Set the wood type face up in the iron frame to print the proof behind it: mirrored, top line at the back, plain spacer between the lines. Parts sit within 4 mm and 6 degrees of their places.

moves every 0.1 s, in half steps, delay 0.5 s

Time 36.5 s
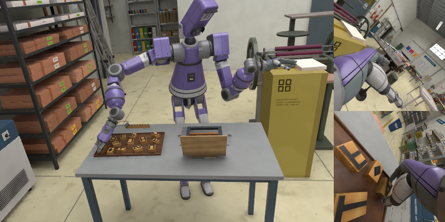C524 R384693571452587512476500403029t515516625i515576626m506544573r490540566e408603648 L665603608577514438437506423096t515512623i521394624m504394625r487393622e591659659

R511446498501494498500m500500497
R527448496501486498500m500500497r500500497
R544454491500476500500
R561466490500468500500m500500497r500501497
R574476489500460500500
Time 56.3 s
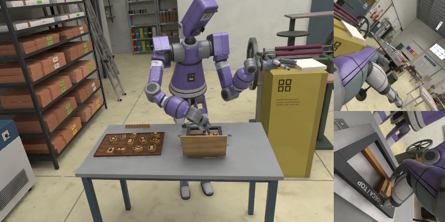C524 R543690584546588494512500599035t514513624i514581626m506544564r490542557e467625605 L665603608577514438437506423096t515512623i521394624m504394625r487393622e591659659

R461458494500512500500m500500501
R441466492500516500500t501498500i501502500m500500501
R421474489500520500500
R408480488500524500500
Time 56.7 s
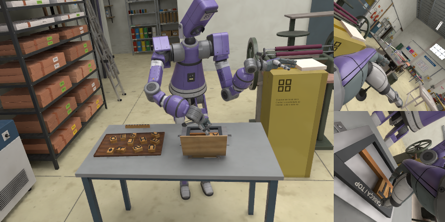C524 R542685584546589494513500599035t514512624i514581626m506543573r490541564e464623604 L665604608577514438437506423096t515512623i521394624m504394625r487393622e591659659

R403488487500526500500t500499500e416480538
R403492487502524501500e422476540
R400494485500526500500e427478546
R400498485501526498500e432480549
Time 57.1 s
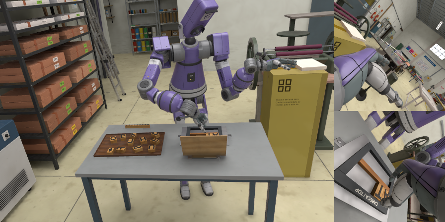C524 R533678582545589490522500598036t515512624i515582626m506544574r490541566e450619606 L665603608577514438437506423096t515512623i521394624m504394625r487393622e591659659

R399498487500526500500
R399500487502526501500
R402498486500526500500
R400502485500528500500
